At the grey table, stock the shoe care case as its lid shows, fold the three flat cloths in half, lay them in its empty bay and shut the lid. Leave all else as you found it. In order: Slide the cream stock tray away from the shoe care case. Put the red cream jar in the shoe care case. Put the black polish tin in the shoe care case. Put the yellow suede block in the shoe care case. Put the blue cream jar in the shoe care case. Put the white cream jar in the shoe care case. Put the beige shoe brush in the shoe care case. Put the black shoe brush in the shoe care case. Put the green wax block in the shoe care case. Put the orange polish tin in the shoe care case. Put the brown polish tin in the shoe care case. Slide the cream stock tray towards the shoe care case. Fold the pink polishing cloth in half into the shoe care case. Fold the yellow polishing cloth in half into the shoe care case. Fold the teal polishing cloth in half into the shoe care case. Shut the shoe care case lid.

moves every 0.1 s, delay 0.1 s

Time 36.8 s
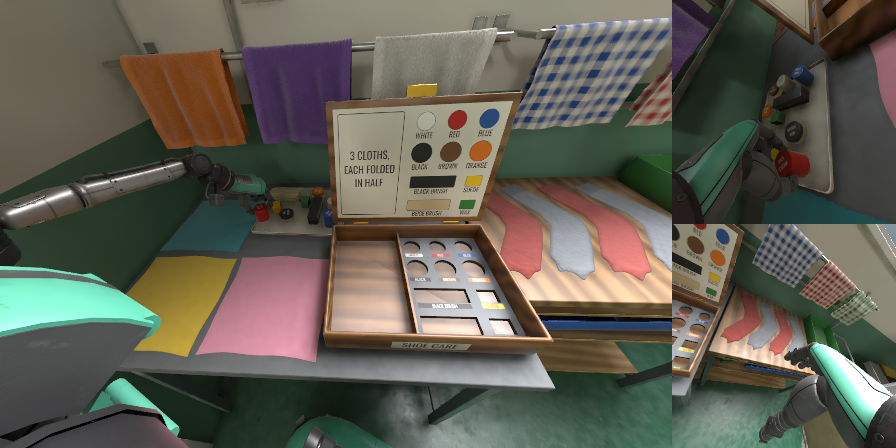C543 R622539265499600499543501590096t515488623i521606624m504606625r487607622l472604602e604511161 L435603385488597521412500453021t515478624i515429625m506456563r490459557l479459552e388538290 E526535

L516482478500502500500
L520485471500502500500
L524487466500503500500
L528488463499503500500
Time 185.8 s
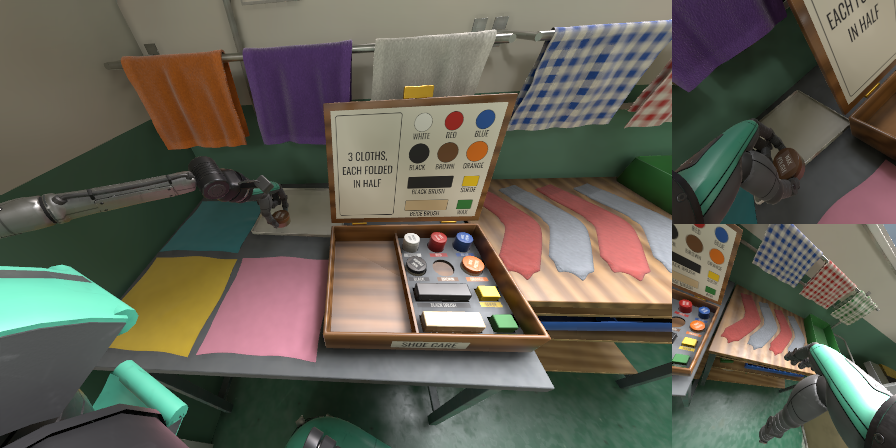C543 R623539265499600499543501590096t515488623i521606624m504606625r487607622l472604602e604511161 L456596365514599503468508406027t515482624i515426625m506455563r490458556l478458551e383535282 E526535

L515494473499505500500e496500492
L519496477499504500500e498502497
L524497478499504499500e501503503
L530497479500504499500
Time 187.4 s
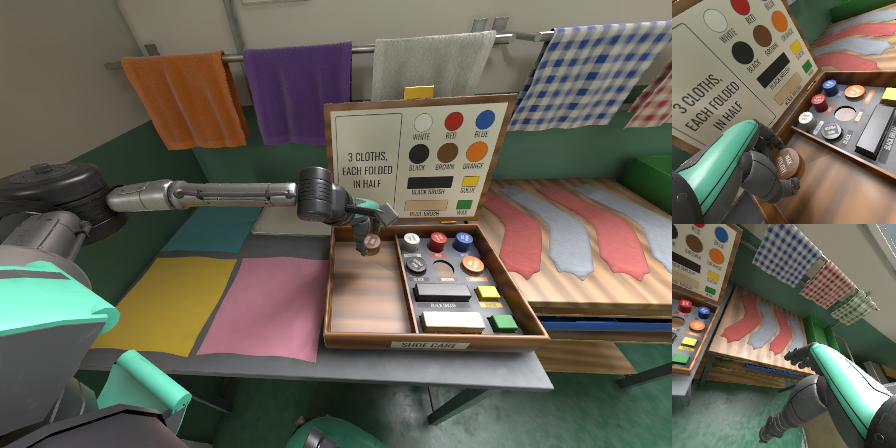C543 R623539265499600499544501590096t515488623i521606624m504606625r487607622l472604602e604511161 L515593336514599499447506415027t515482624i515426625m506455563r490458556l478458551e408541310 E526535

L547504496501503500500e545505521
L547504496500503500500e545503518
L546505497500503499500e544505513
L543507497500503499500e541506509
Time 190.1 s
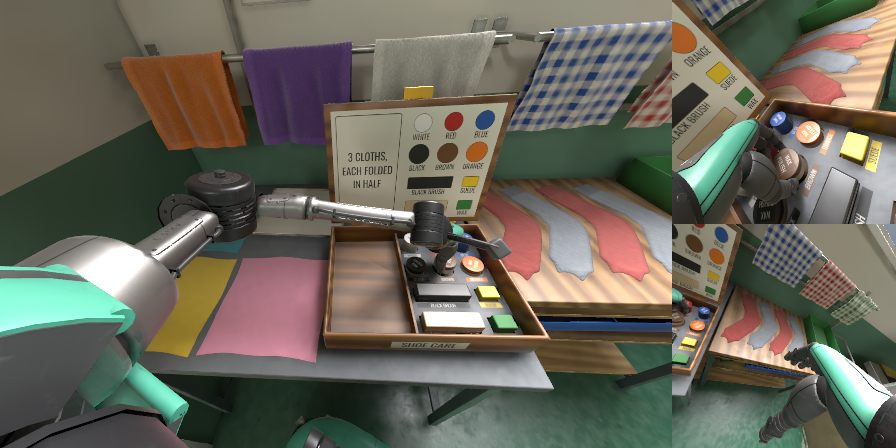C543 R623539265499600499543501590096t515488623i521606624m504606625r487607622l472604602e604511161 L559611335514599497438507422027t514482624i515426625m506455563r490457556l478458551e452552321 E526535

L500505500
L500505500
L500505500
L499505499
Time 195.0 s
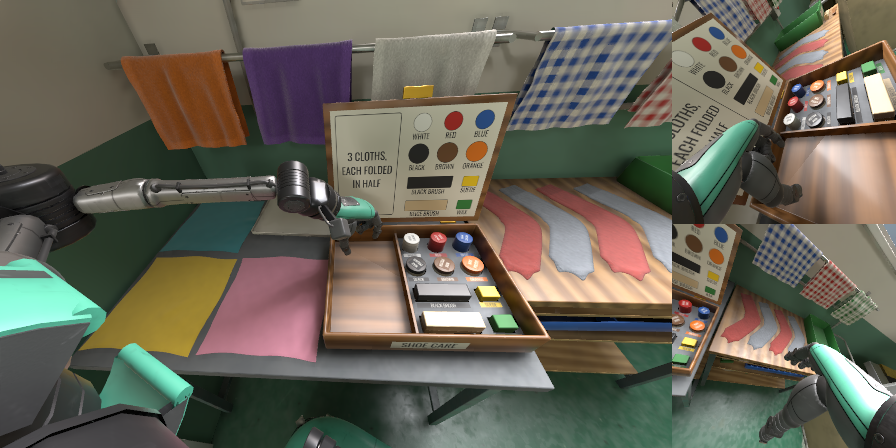C543 R623539265499600499543501590096t515488623i521606624m504606625r487607622l472604602e604511161 L506593337508600505414509450041t515492624i515415626m506456574r490460566l478461560e401538305 E526535

L461501511501507501500t500503500i500497500
L461501514502507502500
L461501516502508502500t500503500i500497500
L461501518502508502500
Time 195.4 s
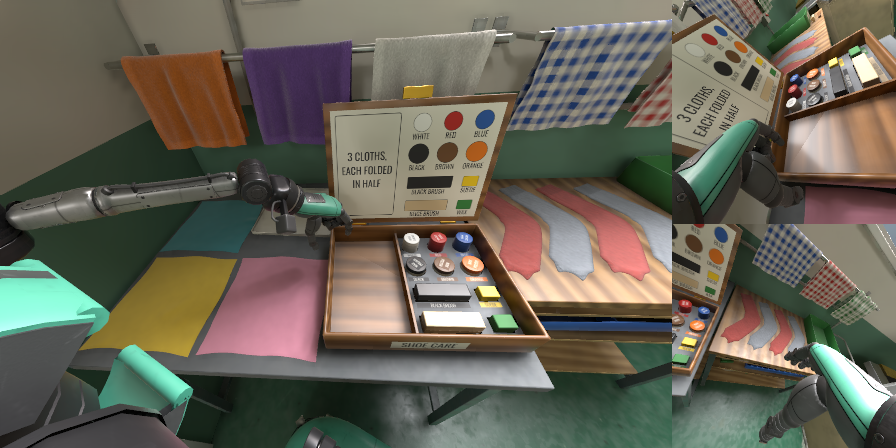C543 R623539265499600499543501590096t515488623i521606624m504606625r487607622l472604602e604511161 L489594342507600507409509459046t515495624i515412626m506456574r490460566l478461560e390537294 E526535

L462501519502508501500t500503500i500497500
L462502520502508501500
L463502521502508502500t500503500i500497500
L464502521503508502500
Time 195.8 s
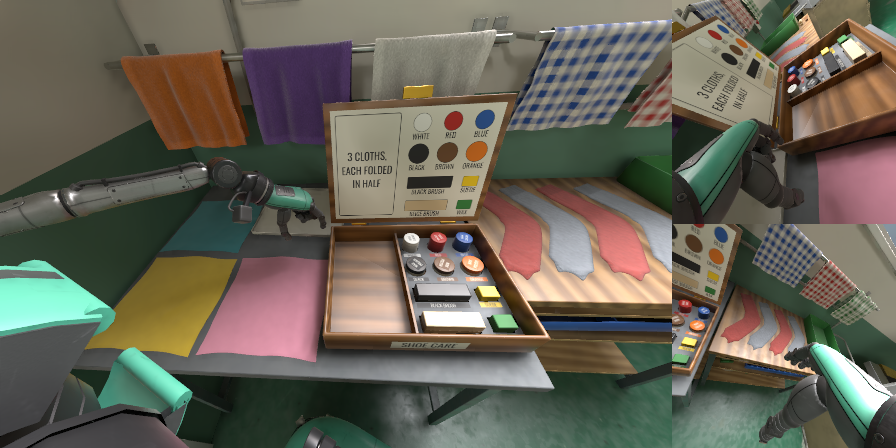C543 R623539265499600499543501590096t515488623i521606624m504606625r487607622l472604602e604511161 L473594350506599509405508470050t515497624i515408626m506456574r490460566l478461560e385536287 E526535

L465502521503508502500t500504500i500497500
L466503522503508502500
L467503522503508501500t500504500i500497500
L468505524503507501500t500503500i500497500
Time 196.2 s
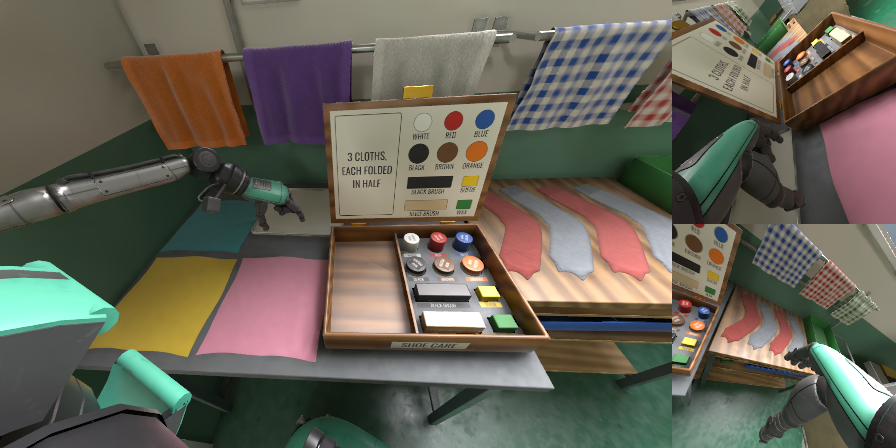C543 R623539265499600499543501590096t515488623i521606624m504606625r487607622l472604602e604511161 L458595359505599512402507482056t515501624i515405626m506456574r490460566l478461560e384536285 E526535

L468506526503507502500t500503500i500497500
L468508529504507502500t500503500i500497500
L469509531504507502500t500503500i500497500
L471510531504507502500t500503500i500497500
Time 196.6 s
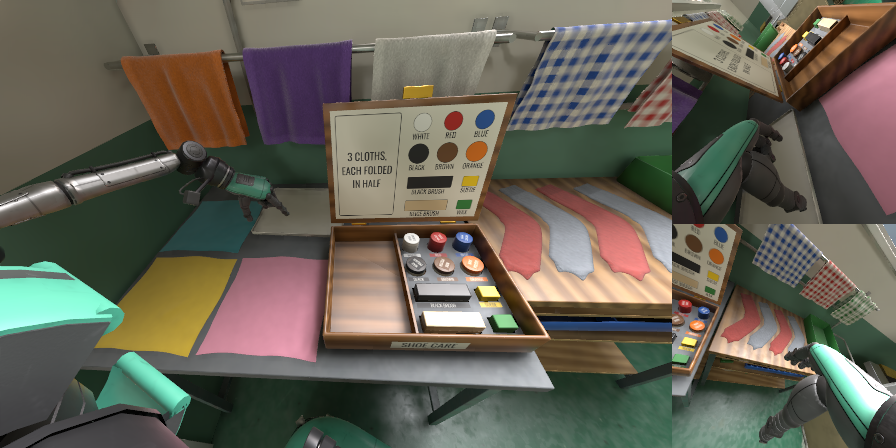C543 R623539265499600499543501590096t515488623i521606624m504606625r487607622l472604602e604511161 L444598371505599516400506493062t515505624i515401626m506456574r490460566l478461560e387537289 E526535

L474511531504508502500t500503500i500498500e516503522
L477511529505508502500t500503499i500497499e518502523
L480510527504506502500
L483512523502504501500
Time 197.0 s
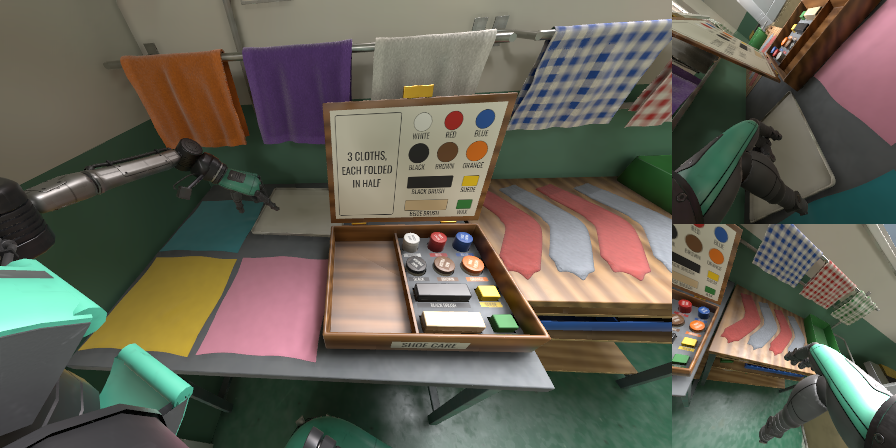C543 R622539265499600499543501590096t515488623i521606624m504606625r487607622l472604602e604511161 L433603384505598521400504504067t515509624i515398625m506456574r490460566l478461560e393538298 E526535

L486512521
L488513519500500501500
L490513517
L493511513
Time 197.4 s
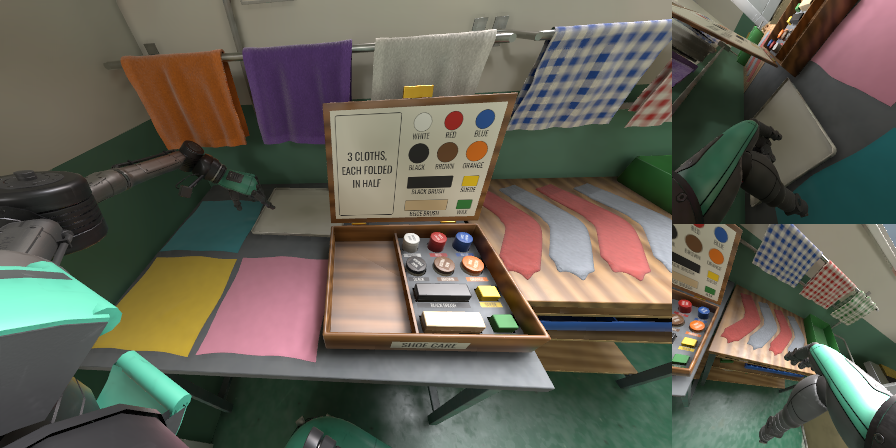C543 R623539265499600499543501590096t515488623i521606624m504606625r487607622l472604602e604511161 L428608392505598521400504507068t515510623i515398625m506456574r490460566l478461560e403541307 E526535

L496507509
L498503505500500500500
hold
L500500500
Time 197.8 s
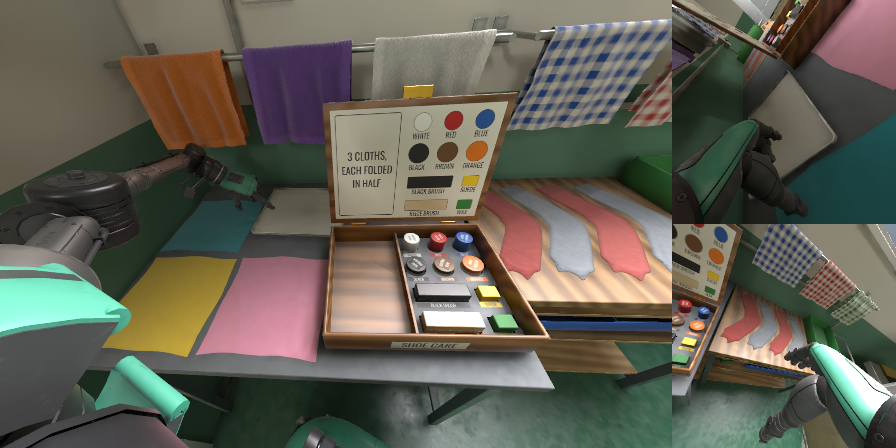C543 R623539265499600499543501590096t515488623i521606624m504606625r487607622l472604602e604511161 L426611396505598521400504507068t515510623i515398625m506456574r490460566l478461560e411545312 E526535

hold
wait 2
Lt500501500i502497499m499500510r500500503
Li504497499m498488533r500501521l502504510
Lt500502499i505496499m498467546r498478548l500493536
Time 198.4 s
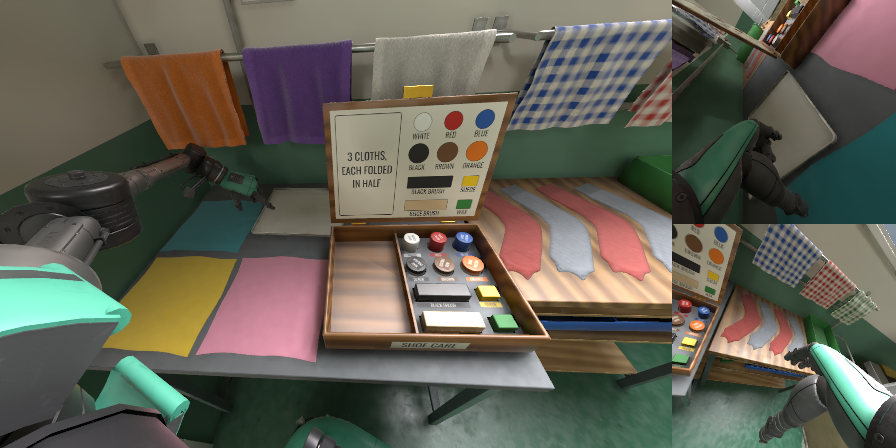C543 R623539265499600499543501590096t515488623i521606624m504606625r487607622l472604602e604511161 L426611396505598521400503507068t515511623i516398625m506457580r490460568l479461560e411545312 E526535

Lt500501500i504496499m498446539r497447552l495462548
Li503495499m499450520r497434533l491434531
Lm500470504r500457510l493442508
Lm500485499r500481498l498468494
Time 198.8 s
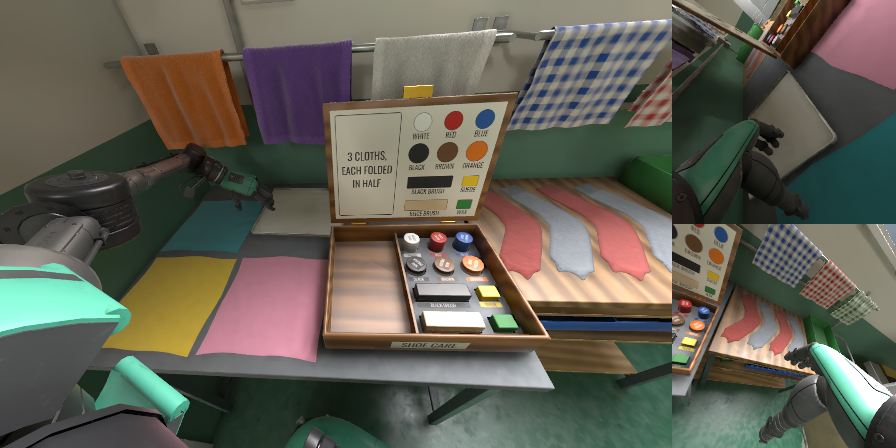C543 R623539265499600499543501590096t515488623i521606624m504606625r487607622l472604602e604511161 L426611396505598521400503507096t515512623i521395625m504403626r487406624l473415609e411545312 E526535

Lm500494499r500492498l500490495
Lr500494499
Ll500498499
hold
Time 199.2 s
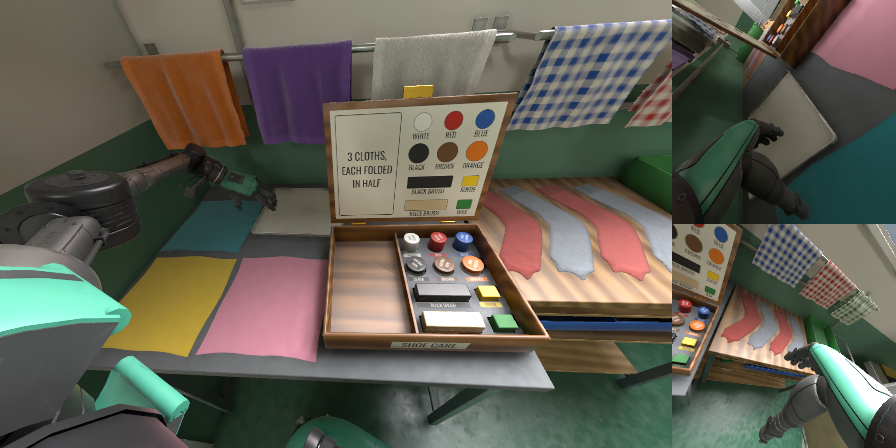C543 R623539265499600499543501590096t515488623i521606624m504606625r487607622l472604602e604511161 L426611396505598521400503507096t515512623i521394624m504394625r487394622l472399604e411545312 E526535

L500500500t500491501i500509501m500506500r500506500l500505503
L500501500499500500500t500485501i500515501m500512500r500512500l500509505
L500502500t500485501i500515501m500513501r500512500
L500502500t500487500i500512500m500513500r500511500l500509503
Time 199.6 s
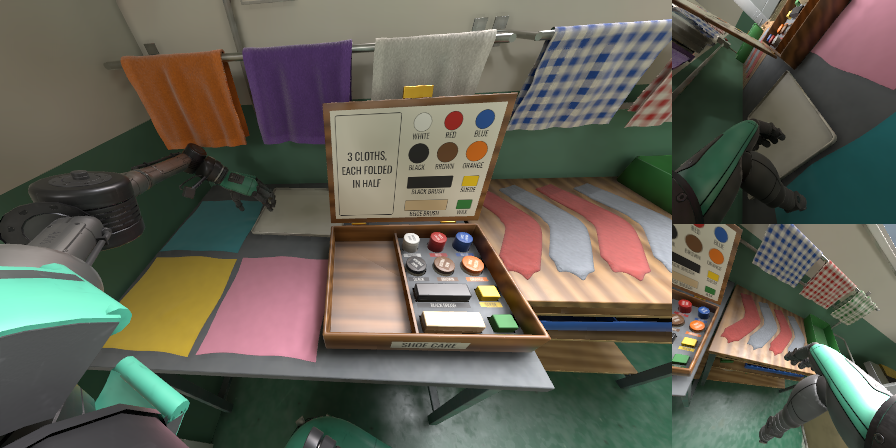C543 R623539265499600499543501590096t515488623i521606624m504606625r487607622l472604602e604511161 L426611396505598520400504507082t515501624i521406625m504402625r488402622l472403606e411545312 E526535

L500502500t500487500i500512500m500512500r500512500l500510502
L500502500t500486500i500512500m500512500r500512500l500513501
L500501500499500500500t500487500i500512500m500512500r500512500
L500501500t500490500i500512500m500512500r500512500
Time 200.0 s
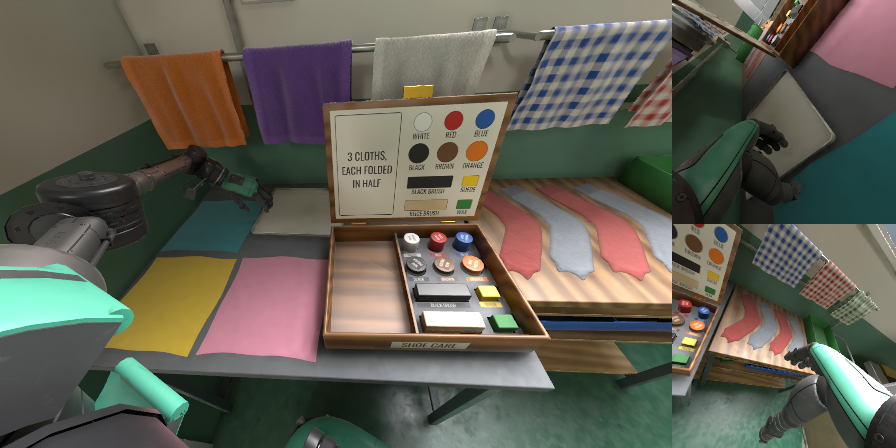C543 R623539265499600499543501590096t515488623i521606624m504606625r487607622l472604602e604511161 L426612396505598520400504507052t515486624i521421625m504417625r488416622l473419611e412546313 E526535

L500502500t500491500i500512500m500512500r500512500l500506499
L500502500t500491500i500505500m500512500r500512500l500511500
L500501500499501501500t500492500i500506500m500505500r500505500l500511500
L500501500t500497500m500505500r500505500l500504500
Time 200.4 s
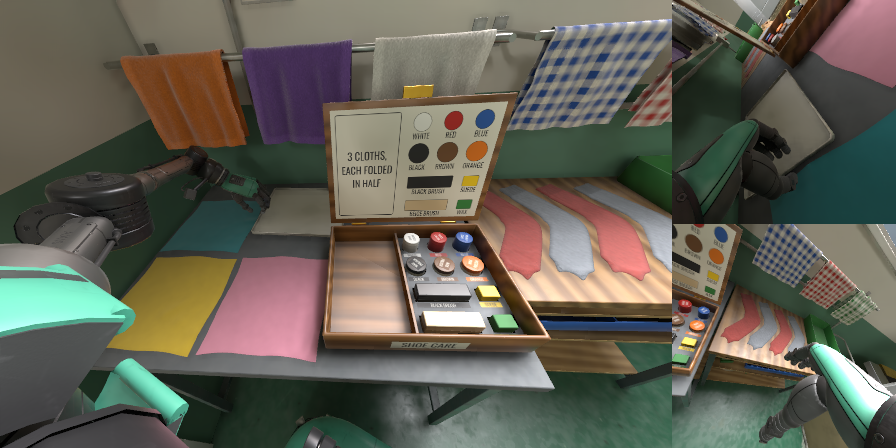C543 R623539265499600499543501590096t515488623i521606624m504606625r487607622l472604602e604511161 L426613396505598519400504507027t515474624i521432626m504432625r488431622l473429609e414546313 E526535

L500502501i500502500m500501500r500504500l500502500
Lt501494498i500504499m500504499l500501500
L500502500t500498500i500502500m500501500
L499502500t501492498i500505499m500502499
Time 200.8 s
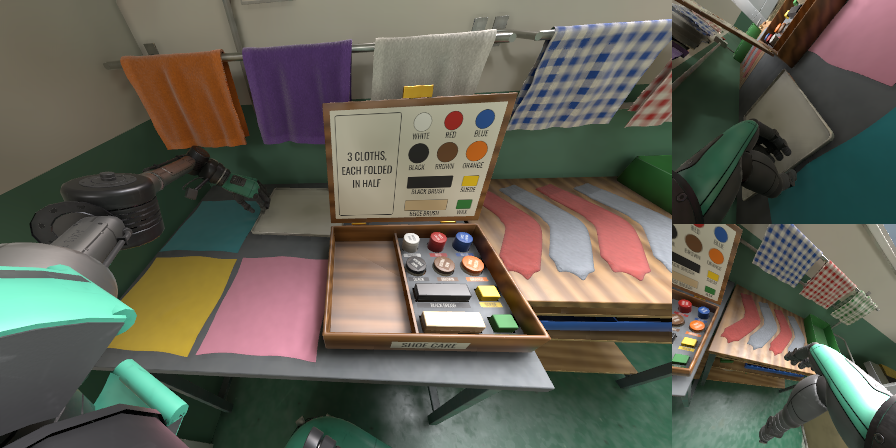C543 R623539265499600499543501590096t515488623i521606624m504606625r487607622l472604602e604511161 L426614396504598519400503508019t515470624i521436625m504435625r488435622l472433609e417547315 E526535

L500502500499500500500t501487496i499507498m500503499
L500501500t500502500i500498500m500500501
L500502500m500499501
Lt499510503e517506506
